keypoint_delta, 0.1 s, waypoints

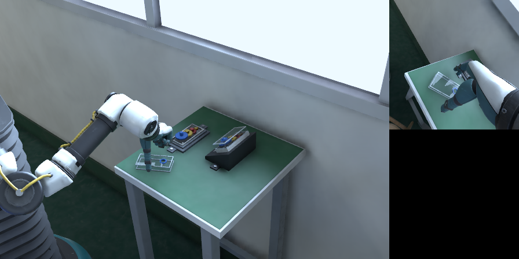R -159 807 997, 1 100 0, 19 -1 98, 96, tips 16 -11 124, 23 104 125, 5 99 126, -10 40 66, -22 39 59. Base. Camera 1649, -3 59 81, 100 5 0

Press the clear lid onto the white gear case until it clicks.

R500501500500501507500501493t499510501i501493501m501496500r500500500l500500500 B500500500
